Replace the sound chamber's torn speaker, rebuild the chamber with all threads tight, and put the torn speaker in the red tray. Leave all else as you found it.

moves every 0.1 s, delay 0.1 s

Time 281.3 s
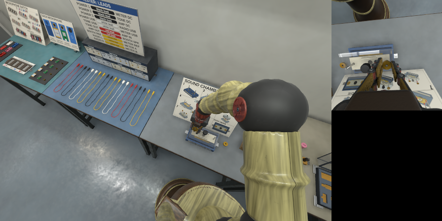C562 R548719334500600499416501554027e548559280

R501498499500551501500
R501498499500551501500
R501498498501552500500
R501498498501552500500
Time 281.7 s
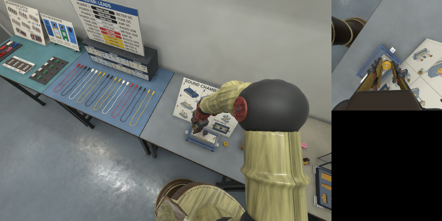C562 R549719334500600499477501597027e549559280

R501498498500551500500
R501498497500551500500
R501498497500552500500
R501498497500552500500
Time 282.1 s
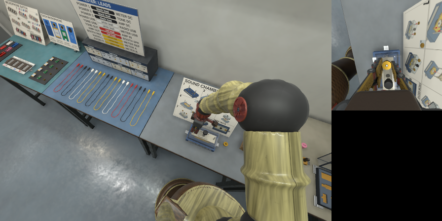C562 R549719334500600500552500585027e549559280

R501498496500551500500
R501498496500551500500
R500498496500552500500
R500498496500552500500
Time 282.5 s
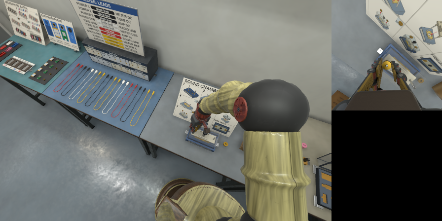C562 R549719334500600500597500524027e549559280

R500498496500551500500
R500498496500551500500
R499498496500552500500
R499498496500552500500
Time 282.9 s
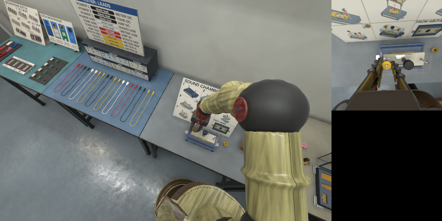C562 R549719334500600500586500449026e549559280

R499498496500551500500
R498498496500551501500
R498498497500551501500
R498498497500551501500
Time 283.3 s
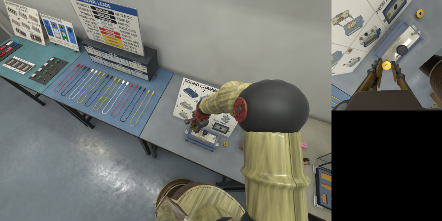C562 R548719334500600500525500403026e548559280

R498498497500547501500
R498498498500539501500
R498498498500532501500
R498498498501527501500
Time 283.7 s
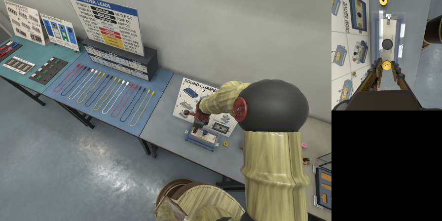C562 R548719334501600500462500408026e548559280

R498498498501522500500
R498498499500519500500
R499498499500513501500
hold
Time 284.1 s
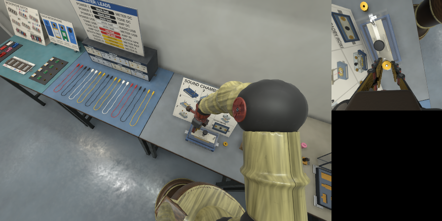C562 R548719334501600500435500424026e548559280

hold
R500498499500500500500
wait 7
R500498499500500500519
hold
hold
hold
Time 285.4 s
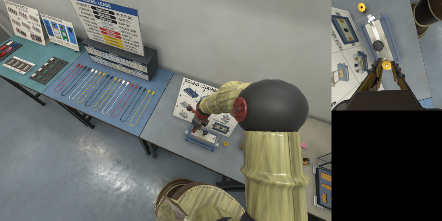C562 R549719334501600500433500426026e549559280

hold
hold
hold
hold
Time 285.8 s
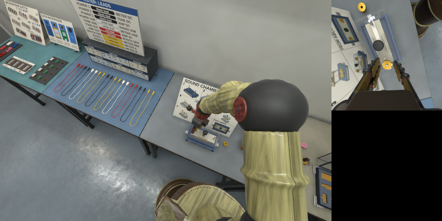C562 R549719334501600500433500426046e549559280

hold
R500494498
R499488498
R501481498501499501500
R505478497500497501500
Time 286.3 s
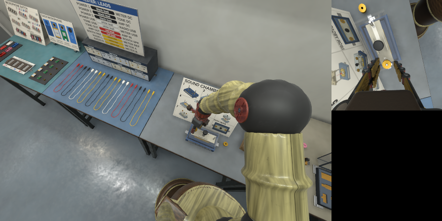C562 R549717334501600500433500426046e549558279

R512478495500495500500
R519483493500494500500
R527488490500492500500
R534493488500489500500
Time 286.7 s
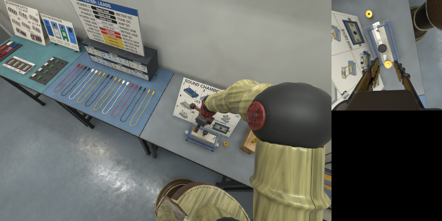C562 R554709333500600501438500421046e551552273

R542496486500486499500
R548499483499483499500
R546500483499483499500
R541501485500485499500
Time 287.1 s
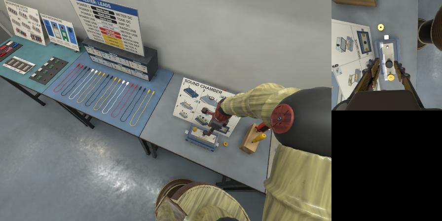C562 R571707327500600500456500410046e560551269

R535503487500486499500
R531505489500487499500
R527509491500488499500
R525512491500490499500
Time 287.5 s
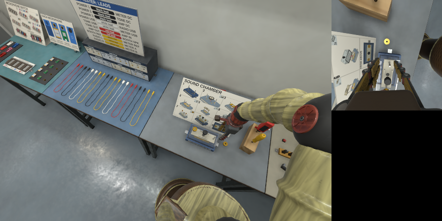C562 R586709322499600500476500403046e568552268

R522515492500490499500
R519517493500490499500
R515521493500491499500
R513523494500492499500
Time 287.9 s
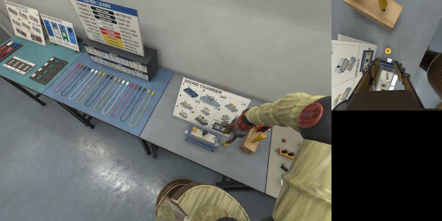C562 R596716319499600500492500400046e574556271

R510526495500491499500
R508529497501491500500
R504527497501493500500
R502521498500495499500
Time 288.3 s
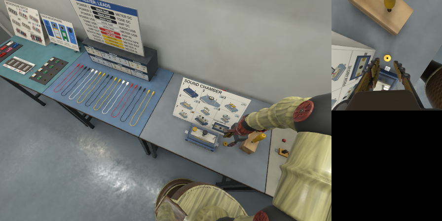C562 R601728317499600500505500400046e580564277

R501512499500497499500
hold
R500499498501500500500
hold
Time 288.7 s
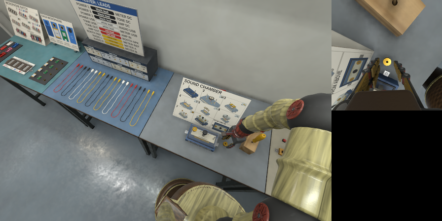C562 R601735317500600499510499401046e582569280

hold
R500506498
R500514497
R500516498
